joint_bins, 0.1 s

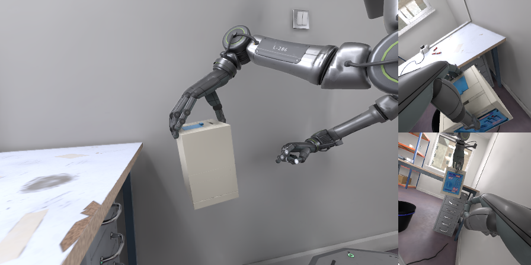R joints -10 0 69 85 -64 -101, 359 -67 580, 9 61 -78, 51 65 57, 0, tips 39 93 113, 34 131 145, 6 48 76, -12 45 70, -26 45 65. L joints -6 -3 122 -28 -89 51, 456 330 770, 8 -8 -99, -53 -85 3, 114, tips 18 12 146, 26 -128 144, 5 -126 150, -15 -127 144, -33 -124 122. Torso joints 782. Camera 75 712 799, 71 -70 -7, -70 -71 -5

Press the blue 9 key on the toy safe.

128 128 128 128 128 128 0 128 128 128 128 128 128 128 128 128 128 128 128 128 128 128 136 133 134 126 117 124 237 128 128 128 128 128 128 128 128 128 128 128 128 128 128 128 128
